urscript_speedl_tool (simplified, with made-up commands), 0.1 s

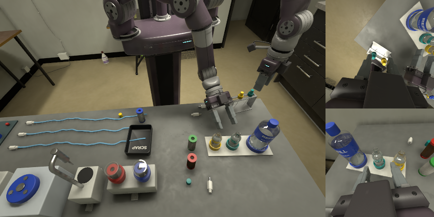R 219 511 350, 27 55 -79, -94 -2 -34, 56. L 369 419 470, 0 100 0, -80 0 -60, 42. Base. Camera 596, -5 75 66, 100 7 0

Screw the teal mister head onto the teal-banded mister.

right: speedl(in_tool([0.000, -0.001, 0.004, 0.00, 0.00, 0.00]), a=5)
right: rq_move(102)
left: speedl(in_tool([-0.030, -0.059, 0.082, 0.01, 0.01, -1.83]), a=5)
left: rq_move(140)
set_base([0.000, 0.000, 0.00])
